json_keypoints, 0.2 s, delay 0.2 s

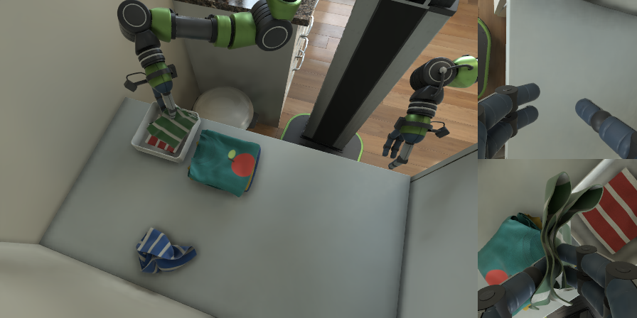R 449 -483 217, 28 13 -95, -49 -83 -26, 0, tips 0 -9 146, 12 8 148, -12 7 148. L 283 147 127, 42 7 -91, 89 14 42, 33, tips 0 25 146, 12 -24 147, -12 -25 147. Base. Camera 708 -108 831, -32 -20 -93, -43 90 -5
{"right": {"points": [414.8, -498.8, 331.6, 453.4, -475.1, 220.1, 443.6, -491.7, 214.9], "thumb": [0.0, -8.6, 146.4], "index": [11.5, 7.6, 147.6], "middle": [-11.5, 7.3, 148.0]}, "left": {"points": [232.5, 138.7, 235.6, 306.3, 150.2, 138.1, 259.2, 142.9, 115.8], "thumb": [0.0, 25.4, 145.7], "index": [11.5, -24.2, 146.6], "middle": [-11.5, -24.5, 146.6]}, "base": [0.0, 0.0, 0.000]}

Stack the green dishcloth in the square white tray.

{"right": {"points": [415.4, -512.6, 327.3, 453.7, -487.8, 215.9, 444.1, -504.6, 210.7], "thumb": [0.0, 24.3, 125.5], "index": [11.5, -18.6, 132.7], "middle": [-11.5, -19.8, 132.3]}, "left": {"thumb": [0.0, 24.9, 145.6], "index": [11.5, -24.3, 146.6], "middle": [-11.5, -24.3, 146.5]}, "base": [0.2, 0.0, 0.000]}
